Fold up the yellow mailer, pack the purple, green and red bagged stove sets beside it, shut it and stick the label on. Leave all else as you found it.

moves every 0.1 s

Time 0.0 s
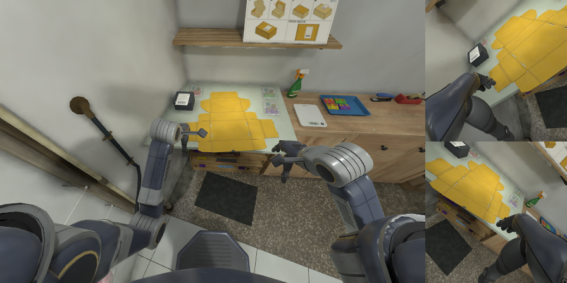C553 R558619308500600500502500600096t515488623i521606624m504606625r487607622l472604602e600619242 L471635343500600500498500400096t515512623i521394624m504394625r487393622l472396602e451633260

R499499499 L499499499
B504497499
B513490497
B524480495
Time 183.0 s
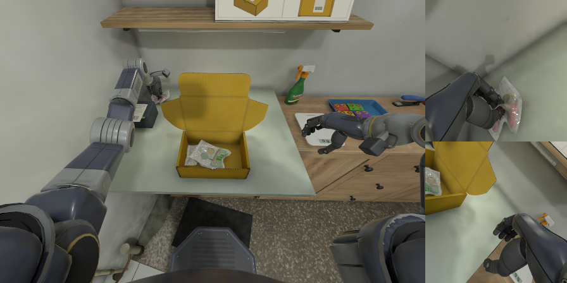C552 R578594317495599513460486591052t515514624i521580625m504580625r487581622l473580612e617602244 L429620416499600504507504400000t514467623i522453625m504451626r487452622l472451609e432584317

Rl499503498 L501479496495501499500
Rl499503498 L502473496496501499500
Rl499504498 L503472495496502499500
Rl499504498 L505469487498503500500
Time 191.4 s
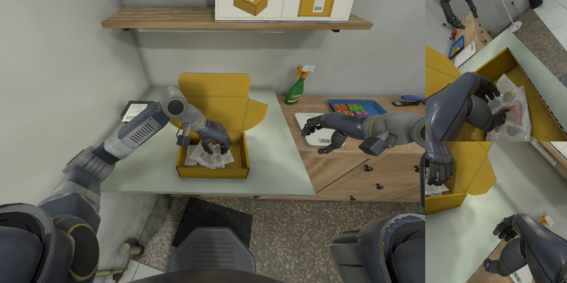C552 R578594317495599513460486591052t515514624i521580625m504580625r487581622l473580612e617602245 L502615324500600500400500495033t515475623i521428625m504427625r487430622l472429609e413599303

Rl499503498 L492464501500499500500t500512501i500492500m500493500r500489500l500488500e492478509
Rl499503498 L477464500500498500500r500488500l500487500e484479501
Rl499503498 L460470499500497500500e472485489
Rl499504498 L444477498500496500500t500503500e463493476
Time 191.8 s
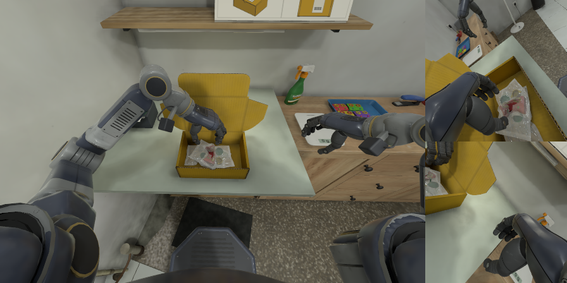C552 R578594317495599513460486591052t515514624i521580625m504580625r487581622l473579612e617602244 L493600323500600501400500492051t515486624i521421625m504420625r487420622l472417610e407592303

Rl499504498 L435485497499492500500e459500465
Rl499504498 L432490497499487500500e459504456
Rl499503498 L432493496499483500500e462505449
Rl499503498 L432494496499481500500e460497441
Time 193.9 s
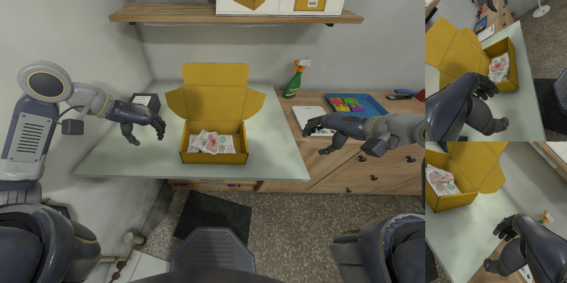C552 R578594316495599512460487591052t515514624i521580625m504580625r487581622l473580612e619601242 L451593317500600500408500461052t515487624i521420625m504420625r487420622l472417609e386592273

Rl500504498 B444503500
Rl499503498 B448502500
Rl499503498 B457501500
Rl499503498 L501498496500500500500 B471498501
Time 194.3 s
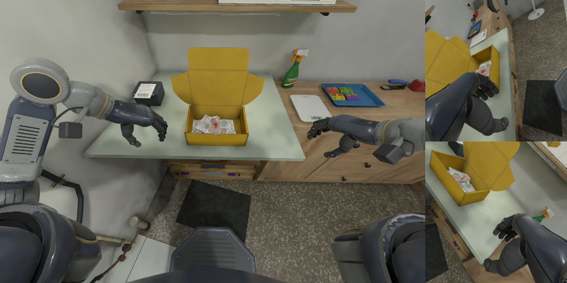C553 R580594311494599513461486591052t515514624i521580625m504580625r487581622l473580612e615602233 L452591312498600500408499461052t515487624i521420625m504420625r487420622l472417609e384590268

Rl499504498 B486500500
Rl499504498
Rl499504498
Rl499503498
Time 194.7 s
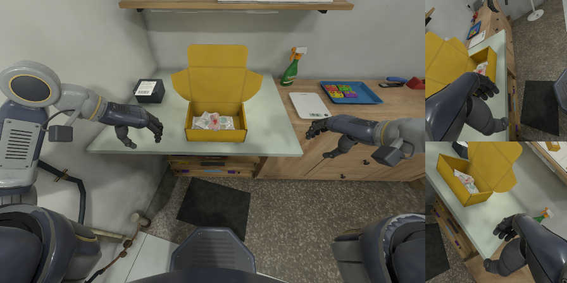C553 R578592310495599513460486591052t515514624i521580625m504580625r487581622l473580612e618601232 L450592311500600500408500461052t515487624i521420625m504420625r487420622l472417609e385591264

Rl499503498
Rl499503498 L502498497
Rl499504498
Rl499504498
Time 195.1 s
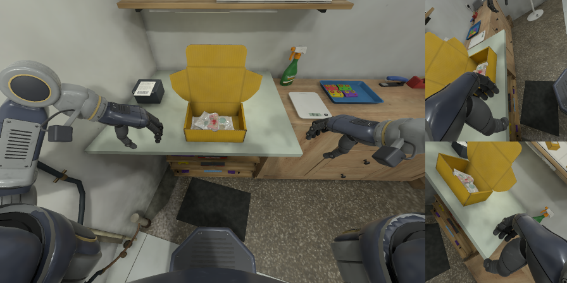C553 R578593310494599513460486591052t515514624i521580625m504580625r487581622l473579612e616601232 L450591311500600500408500461052t515487624i521420625m504420625r487420622l472417609e384591265

Rl499504498
Rl499504498
Rl499503498 Lt500498500i500501500m500501500r500502500l500501500
R497500513505498503500l499503498 L509502511511505502500t500489500i500510500m500510500r500510500l500509500
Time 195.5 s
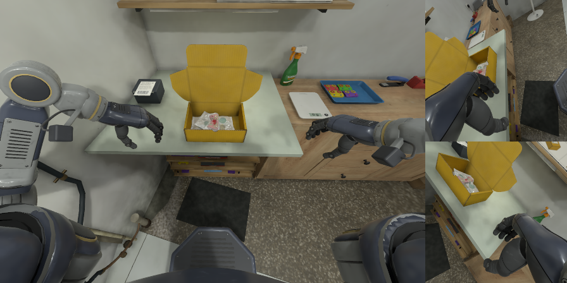C553 R578593310494599512460486591052t515514624i521580625m504580625r487581622l473580612e616601232 L450591311500600500408500461051t515486624i521420625m504420625r487420622l472417609e384591264

R493501534511494507500l499503498 L521505528525511504500t500494500i500502500m500501500r500505500l500506500
R492502547514492509500l499504498 L529508538532514505500t499500500i500501500m500500501r500501500l500501500
R492502549515492509500l499504498e485519520 L530509540535515505500t500497500i500504500m500504500r500504500l500504500e515520506
R491502548516492509500l499504498e485517519 L529508540536516505500t500497500i500504500m500505500l500504500e516524500
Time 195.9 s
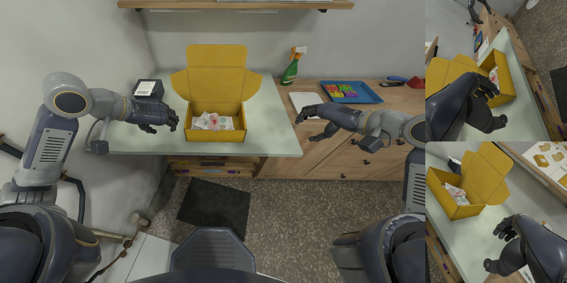C553 R574593328481594529454465582052t515514624i521580625m504580625r487581622l473580612e611608240 L461594327497591542402506480041t515481624i521426625m504424626r487426622l472423610e389597269

R491502547516493510500l499504498e484516521 L528508539536515504500t500496500i500504500m500505500e518528497
R491502548516493510500l499503498e484514523 L525513538532514504500i500501500m500501500l500503500
R491502550516492509500l499503498 L520518536527512504500t501485497i500508499m500504499
R491502550516493509500l499503498 L513524531518507502500t500498500i500502500m500503500
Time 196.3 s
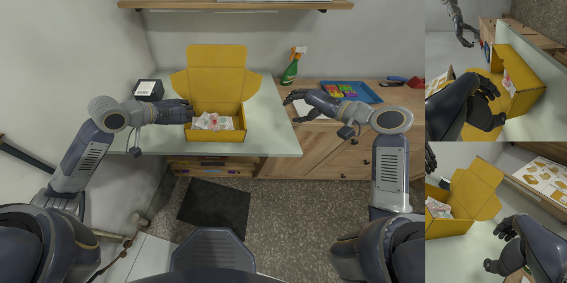C553 R569594351463581545452442565052t515514624i521580625m504580625r487581622l473580612e605614251 L472599346504563578400502503029t515474624i521431625m504429625r487430622l472428610e397609267

R490503549515494509500l499504498 L505531525t501490498i500505499m500504499
R486503548512496507500l499504498 L501531520502501500500t500505501i500498500m500500501
R481504547508498505500l499504498e490495532 L500526517i500498501m500499500
R479505546505500504500l499503498e490492533 L500522515
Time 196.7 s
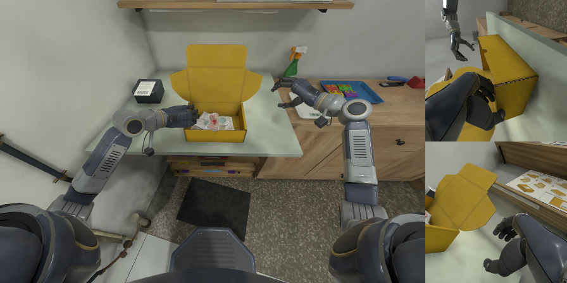C553 R563596372452569554455427551052t515514624i521580625m504580625r487581622l473580612e599614264 L473611356506557582400501506025t515472624i521432625m504432625r487430622l473429610e402615265

R480505546504501504500l499503498e487491534 L500520514
R485502532504501503500l499503498 L500514510
R494499513l499504498
Rl499504498
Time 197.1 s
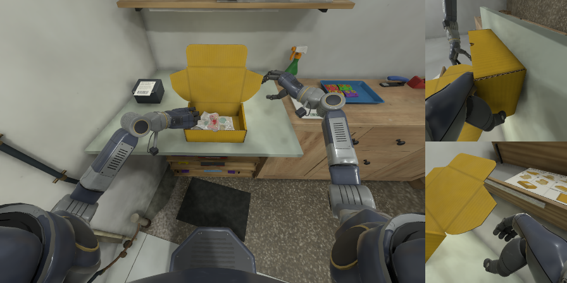C553 R557597386449564557458423549052t515514624i521580625m504580625r487581622l473579612e595611273 L474617360506557582400502506028t515474624i521431626m504431625r487430622l473429610e404616265

R501498498l499504498
Rl499504498
Rl499503498 L499500500
R499499499l499503498
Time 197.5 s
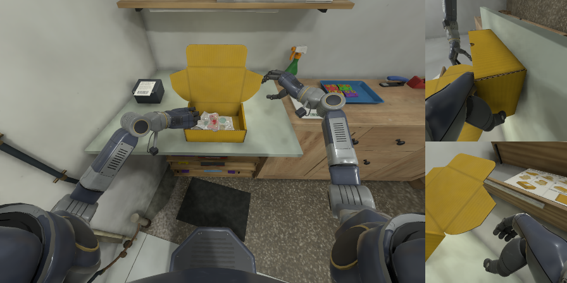C553 R557597386450564558458423548052t515514624i521580625m504580625r487581622l473580612e595612274 L474617361506557582400502506028t515474624i521431626m504431625r487430622l473429610e403616265

R499498497l499503498
R499497496l499504498
Rl499504498
Rl499504498
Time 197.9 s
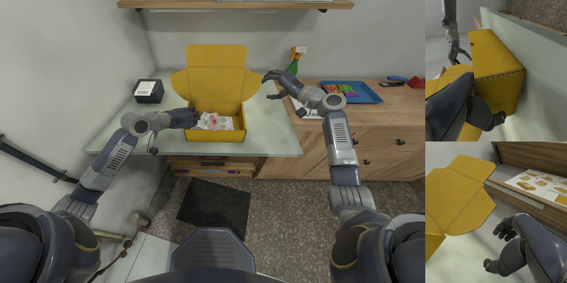C553 R557596385450564558458423548052t515514624i521580625m504580625r487581622l473580612e595612273 L473617361506557582400502506028t515474624i521431626m504431625r487430622l473429610e403616265

Rl499503498
Rl499503498
Rl499503498 Li500502499r500501500
Rl499504498 Lt500496500i500506499m500504500r500505500l500505500
Rl499504498 Li500505500
Rl499504498 Lm500504500r500505500l500505500
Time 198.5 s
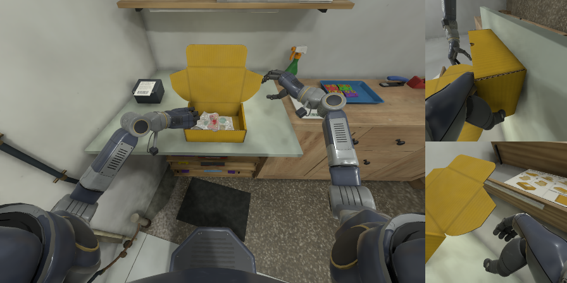C553 R557596385450564558458423548052t515514624i521580625m504580625r487581622l473580612e595612273 L473617361506557582400502506021t515471624i521436625m504435625r487435622l472433610e403616265

Rl499504498 Lt500497500i500504500m500504500r500505500l500506500
Rl499503498 Lt500497500i500505500m500504500r500505500l500506500
Rl499503498 Li500505500m500504500r500505500l500506500
Rl499503498 Lt499497500i500505500m500504500r500505500l500506500
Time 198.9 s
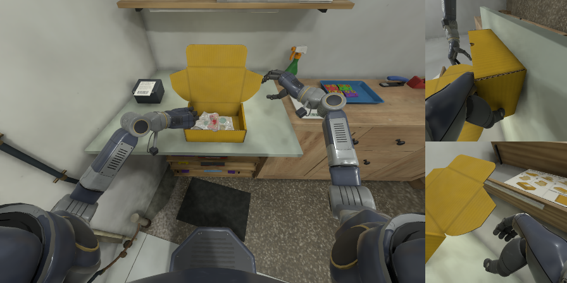C553 R557596385450564558458423548052t515514624i521580625m504580625r487581622l473579612e595612273 L473617361506557582400502506013t516468624i521441625m504439625r487441622l472441610e403616265

Rl499504498 Lt499497500i500505500m500504500r500505500l500506500
Rl499504498 Lt500496500i500501500m500505500r500506500l500505499
Rl499504498 Lt500496500m500505500r500506500
Rl499503498 Lt500501500m500505500r501500499l500502500
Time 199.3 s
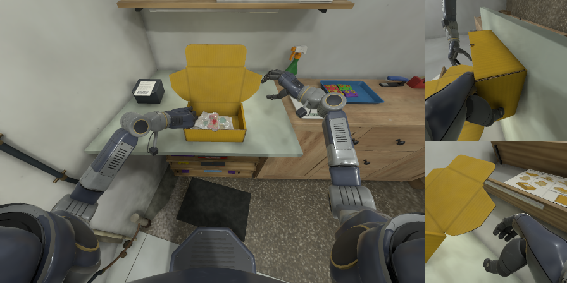C553 R557596385450564558458423548052t515514624i521580625m504580625r487581622l473580612e595612273 L473617361506557582400502506008t515466625i521443626m504444626r487445623l472447609e403616265

Rl499503498 Lt501492498i500505498m500501499r501504499
Rl499503498 Lt502479492i499512496m500504497r501505498
Rl499504498 Lt504467485i499517493m501507496
Rl499504498 Lt505466484i499517493m501508496r501506497
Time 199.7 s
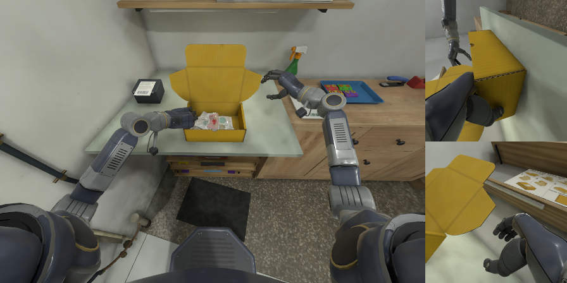C553 R557596385450564558458423548052t515514624i521580625m504580625r487581622l473580612e595612273 L473617361506557582400501506004t515464624i521445625m504445625r487445622l472447609e403616265

Rl499504498 Li499518492m501509496r501507497l500501500
Rl499504498 L500503499t504467484
Rl499503498 L500507499
Rl499503498 L500511499m500508496
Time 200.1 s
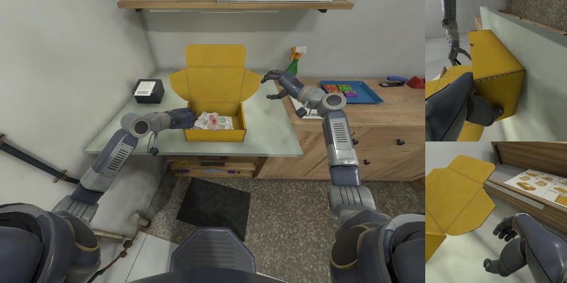C553 R557596385450564558458423548052t515514624i521580625m504580625r487581622l473580612e595612274 L473617361506556582400502506004t515464624i522446625m505445625r487446622l472448609e404616265

Rl499503498 L500515499
Rl499504498 L500516499
Rl499504498
Rl499504498
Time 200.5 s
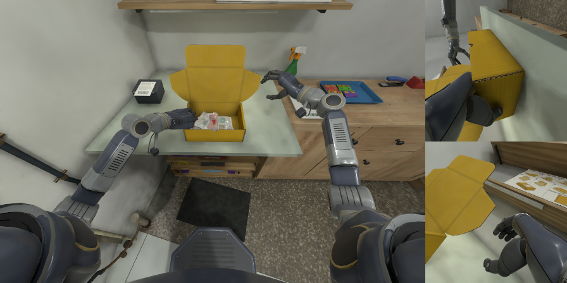C553 R556597386449564558458423548052t515514624i521580625m504580625r487581622l473580612e595612274 L473618361506557582400502505004t513464624i522446625m504445625r487445622l472448609e404617265

Rl499504498
Rl499503498
Rl499503498
R498499500l499503498
R492499494l499504498
R484500486l499504498
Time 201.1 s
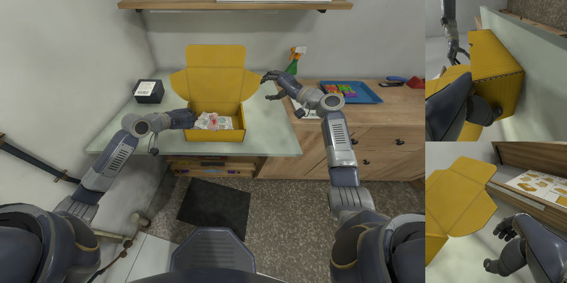C553 R554596384449564558458423548052t515514624i521580625m504580625r487581622l473580612e594612274 L473618361506557582400502505004t512464624i522446625m504445625r487445622l472448609e404616265

R484499482l499504498
R487499481500502500500l499503498
R491500477499506500500l499503498
R491502471499509499500l499503498e497517469
